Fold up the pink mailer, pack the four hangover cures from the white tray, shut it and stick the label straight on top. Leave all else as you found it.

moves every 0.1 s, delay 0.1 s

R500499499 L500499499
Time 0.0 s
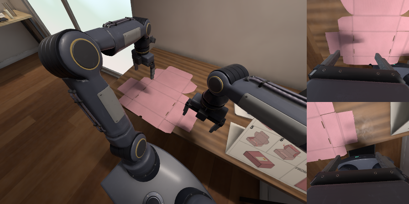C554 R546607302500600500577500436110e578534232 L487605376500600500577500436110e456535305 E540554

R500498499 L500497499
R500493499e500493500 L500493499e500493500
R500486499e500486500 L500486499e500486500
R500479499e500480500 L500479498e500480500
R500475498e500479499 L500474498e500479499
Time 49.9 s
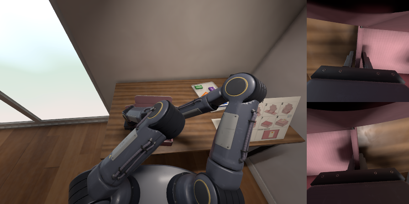C550 R529683334500600500600500496016e570561314 L469683336500600500600500496026e508571294 E500549

hold
R500496499 L499497499
R500480499 L499481499
R499463499 L500463499
R499454499 L500453499
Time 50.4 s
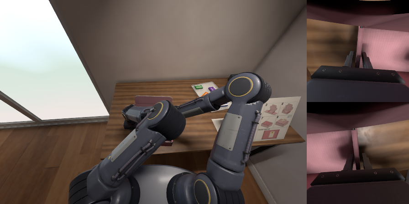C550 R529675334500600501600500496026e572556308 L469675336500600500600500496026e508567289 E500549

R498457499500500500493e513483475 L501457499500500501493
R496472500 L503472500
R494487500 L505488500500500500500
L503498499
hold
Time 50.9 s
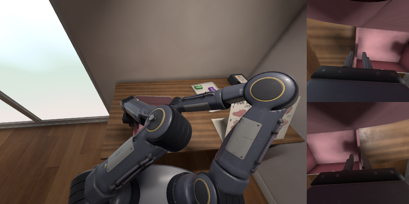C550 R527663334500600500600500496026e575551302 L471663336500600500600500496021e508562282 E500549

L500500499500500500493
R499500499500500500493
R499500499 L499500499500500500496
R499500499500500500496
L499499499500500500497
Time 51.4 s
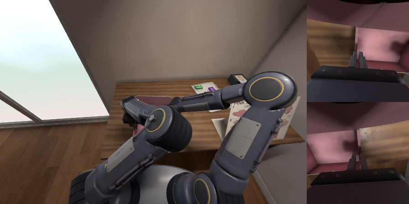C550 R527663334500600500600500496006e575551302 L471663336500600500600500496006e508562282 E500549

R500499499500500500497
hold
R499500499 L500501499
R499505499 L500505499
R499510499 L499510499
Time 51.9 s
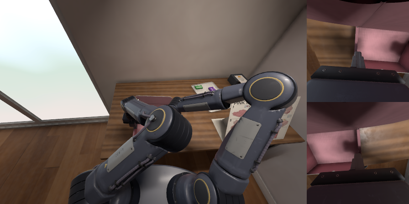C550 R527663334500600500600500496000e575551302 L471663336500600500600500496000e508562282 E500549

R500517499 L499517499
R500520499 L499520499
R500515499 L499516499
R500513499 L499513499
R501501499 L499501499
